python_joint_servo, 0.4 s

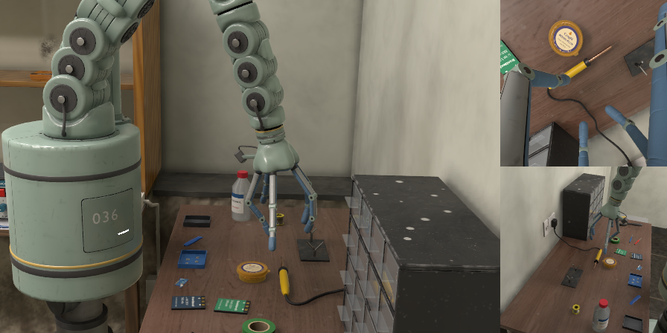R joints -36 13 1 30 14 3 -26, 390 283 134, 15 18 -97, 66 72 23, 72, tips 0 -43 191, 136 -44 168, 25 34 192, -25 34 192, -136 -44 168. Torso joints 190. Camera 1235 -693 626, -68 68 -27, 70 71 3
arm.servo_j([-0.628, 0.218, 0.013, 0.525, 0.243, 0.056, -0.458])
arm.gripper.move(0.072)
arm.move_thumb(0.000, -0.043, 0.191)
arm.move_index(0.136, -0.044, 0.168)
arm.move_middle(0.025, 0.034, 0.192)
arm.move_ring(-0.025, 0.034, 0.192)
arm.move_little(-0.136, -0.044, 0.168)
torso.move(0.190)

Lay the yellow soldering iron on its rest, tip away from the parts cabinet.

arm.servo_j([-0.616, 0.248, 0.030, 0.527, 0.236, 0.017, -0.459])
arm.move_thumb(0.000, -0.044, 0.192)
arm.move_index(0.139, -0.046, 0.164)
arm.move_little(-0.139, -0.046, 0.164)
